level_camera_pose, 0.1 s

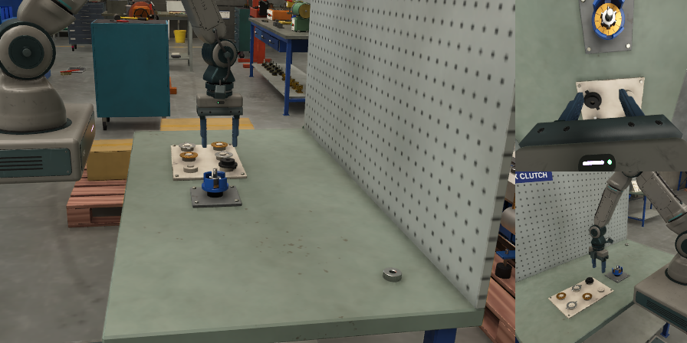R -87 397 1375, 0 100 0, -98 0 -18, 66. Base. Camera 498, 1 33 95, 100 -2 0
R478599594500600500402500482066 B500500500

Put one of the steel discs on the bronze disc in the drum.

R479600608500600500402500482066
